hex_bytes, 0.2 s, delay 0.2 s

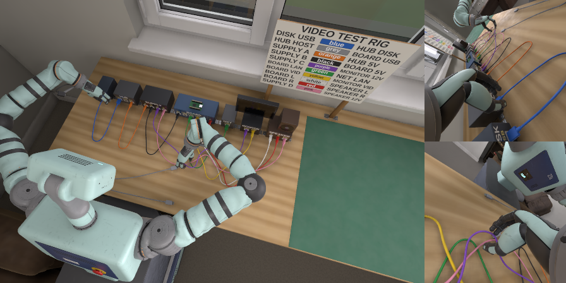R -119 981 307, 0 100 0, -74 0 -67, 27, tips 13 20 104, 20 58 105, 6 60 105. L -507 942 588, 2 100 6, -96 0 26, 20, tips 13 -23 104, 20 -56 105, 5 -56 105. Base. Camera 1792, -1 93 38, 100 1 0

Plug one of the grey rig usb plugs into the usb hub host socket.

7FC80372E800800800A05800800800800800800800800800800800800800800800BF2800800800800800800800800800800800800
